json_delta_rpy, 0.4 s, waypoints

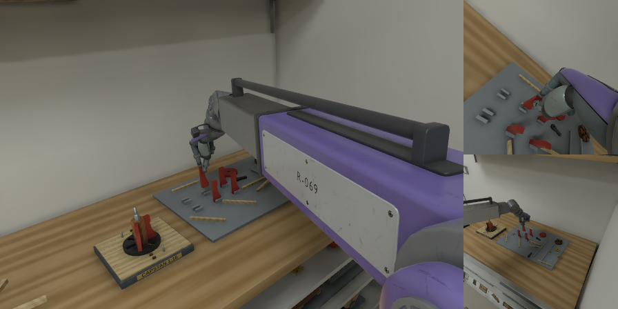R 835 -242 102, 0 0 -100, 100 3 0, 0, tips 16 42 122, 17 59 122, 6 36 82, -8 28 69, -16 30 60. Base. Camera 50 214 498, 75 -54 -37, -61 -79 -7

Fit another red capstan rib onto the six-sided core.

{"arm": {"position": {"x": -2.9, "y": 4.8, "z": 0.6}, "rotation": {"roll": 0.5, "pitch": 0.0, "yaw": -1.5}, "thumb": {"thumb_x": 4.9, "thumb_y": 33.8, "thumb_z": -20.8}, "index": {"index_x": 5.4, "index_y": -31.1, "index_z": -14.5}, "middle": {"middle_x": 0.5, "middle_y": -1.1, "middle_z": -5.5}, "ring": {"ring_x": 0.0, "ring_y": -0.8, "ring_z": -3.6}, "little": {"little_x": -0.5, "little_y": 0.7, "little_z": -2.9}}}
